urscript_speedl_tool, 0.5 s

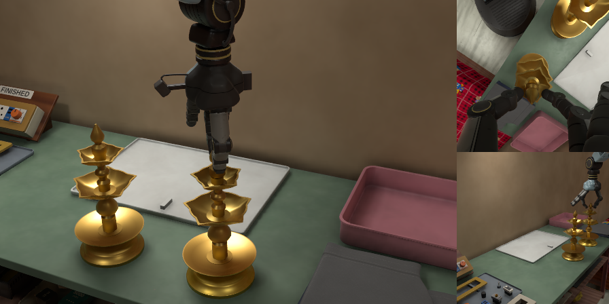R -31 497 944, 0 100 0, -18 0 98, 34, tips 0 -30 176, 30 125 157, 0 27 178, -30 122 159. Base. Camera 780, -1 46 89, 100 2 0

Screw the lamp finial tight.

speedl(in_tool([0.003, -0.001, 0.000, 0.00, 0.00, -1.59]), a=5)
rq_move(197)
set_thumb([0.000, 0.000, 0.000])
set_index([0.000, 0.000, 0.000])
set_middle([0.000, 0.000, 0.000])
set_ring([0.000, 0.000, 0.000])
set_base([0.000, 0.000, 0.000])
